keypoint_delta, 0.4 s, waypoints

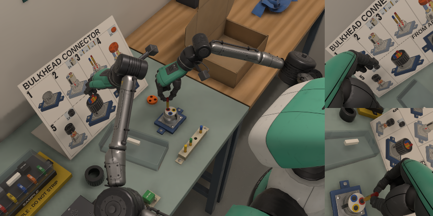R 21 961 855, 0 100 -1, -98 -1 -21, 0, tips 15 38 124, 16 57 125, 7 45 63, -10 42 56, -22 42 51. L -145 834 743, 0 100 0, 78 0 -62, 96, tips 15 12 123, 21 -106 124, 4 -106 125, -13 -107 122, -28 -104 102. Camera 1079, 0 77 64, 100 0 0

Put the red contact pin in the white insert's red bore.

R501506500500500500500500500t501512496i502489496m500500500r500500500l500500500 L500500500
